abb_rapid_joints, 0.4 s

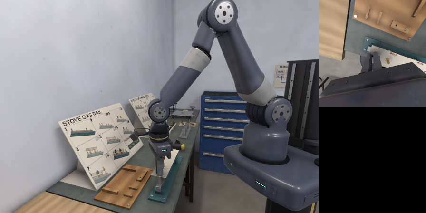R joints 14 40 101 1 38 169, 447 -97 95, 1 0 -100, -6 -100 0, 7. Torso joints 546. Base. Camera 631 389 438, -36 -91 -20, -93 37 -2
MoveAbsJ [14.4,40.0,101.3,0.6,38.4,168.7], vmax, fine, tool0;
g_MoveTo 7.4;
Set_torso [546.0];
Set_base [0.0,0.0,0.0];

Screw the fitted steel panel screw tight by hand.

MoveAbsJ [14.3,39.9,101.6,0.1,37.8,169.4], vmax, fine, tool0;
g_MoveTo 18.4;
Set_base [0.0,-0.2,0.0];
